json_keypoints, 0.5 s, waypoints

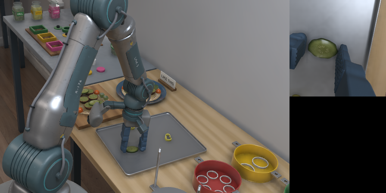R 435 54 18, -8 6 -99, -79 60 11, 50. Base. Camera -392 -594 868, 70 50 -52, 62 -78 9
{"arm": {"points": [445.4, 46.5, 137.6, 462.9, 33.1, 14.6, 407.6, 75.0, 22.0]}, "base": [0.0, 0.0, 0.000]}

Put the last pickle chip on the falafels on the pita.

{"arm": {"points": [444.8, 46.9, 137.6, 458.6, 36.1, 15.0, 409.7, 73.1, 21.7]}, "base": [0.0, -0.1, 0.000]}
